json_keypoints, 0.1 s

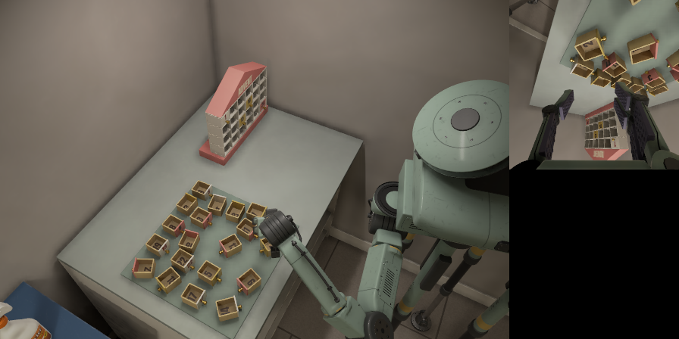R 578 116 188, 20 -55 -81, 94 35 0, 64. Base. Camera 431 787 1255, 18 -62 -76, -97 -26 -1
{"arm": {"points": [553.5, 181.7, 284.8, 538.3, 101.1, 187.8, 616.8, 130.0, 187.5]}, "base": [0.0, 0.0, 0.000]}

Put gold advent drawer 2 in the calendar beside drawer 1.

{"arm": {"points": [569.1, 185.8, 277.2, 541.6, 107.7, 180.8, 623.6, 124.0, 180.5]}, "base": [-0.1, 0.3, 0.000]}
